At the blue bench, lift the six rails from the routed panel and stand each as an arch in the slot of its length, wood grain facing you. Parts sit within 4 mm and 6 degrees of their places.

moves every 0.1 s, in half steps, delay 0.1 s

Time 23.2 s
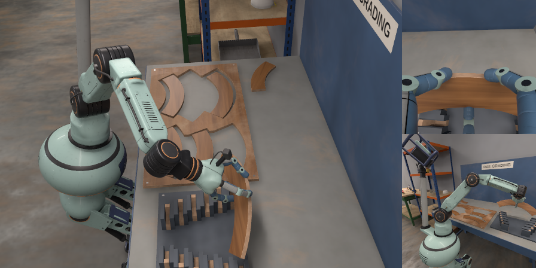C540 R518731462584553512482548414064t500464646i528517646m456525647e430669530

R483496497498502464500t499506498i491501498m522488495
R484500502499500466500
R486502504499502466500
R486502504498504464500
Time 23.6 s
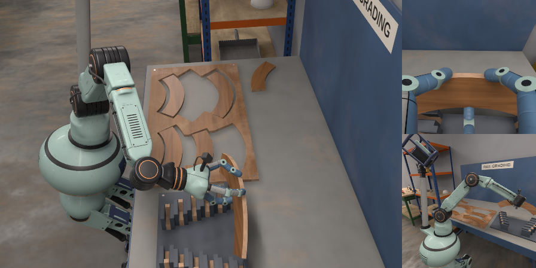C540 R514730462596526510495550413064t500464645i528517646m456525646e428670528

R484502502498504464500
R485506494497506468500
R487514484498508472500
R494522477498506484500
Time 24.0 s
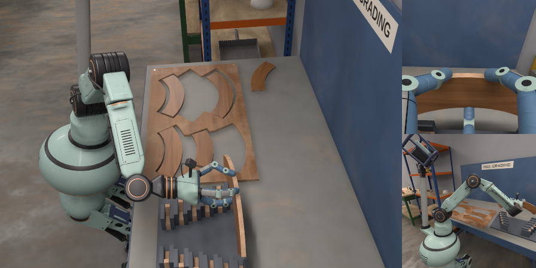C540 R512730461600505505502548412064t500464645i528517646m456525646e428674523

R502526473
R503516483
R501506496
hold
